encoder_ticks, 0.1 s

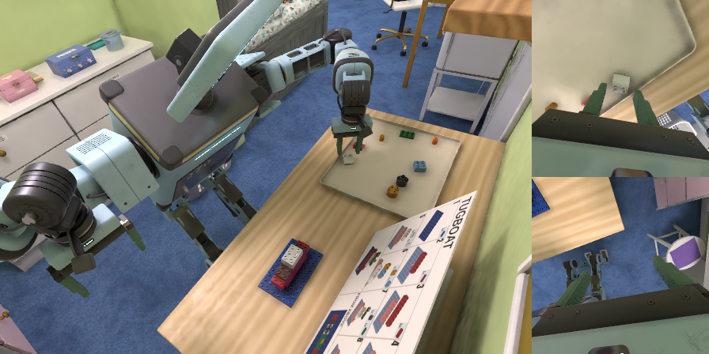R joints 48 102 25 131 125 -109 48, 301 -378 224, 0 0 -100, 0 -100 0, 110. L joints 142 75 -104 130 -84 89 7, 400 331 51, 0 -1 -100, -73 -68 1, 48. Torso joints 281. Base. Camera 743 -357 718, -52 47 -71, 75 66 -11
2592,3205,2330,3539,3473,808,2599,110,3665,2899,869,3526,1088,3060,2131,48,281,0,0,2048

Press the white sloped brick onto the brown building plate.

2592,3205,2330,3539,3472,808,2599,110,3664,2898,869,3526,1088,3060,2132,48,281,0,0,2048
